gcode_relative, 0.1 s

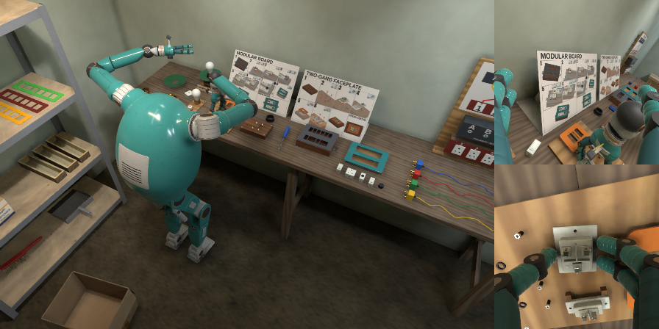R 474 12 851, 1 0 -100, 100 -9 1, 41, tips 0 -30 146, 12 29 147, -12 29 146. L 533 213 1163, 64 -76 -7, -70 -62 35, 126, tips 0 75 145, 12 -74 147, -12 -74 147. Base. Camera -862 -991 2171, 58 35 -73, 51 -86 0

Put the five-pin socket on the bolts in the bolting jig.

T1 G91 G1 X0.0 Y0.0 Z0.0 A0.0 B0.0 C0.0 S31.3
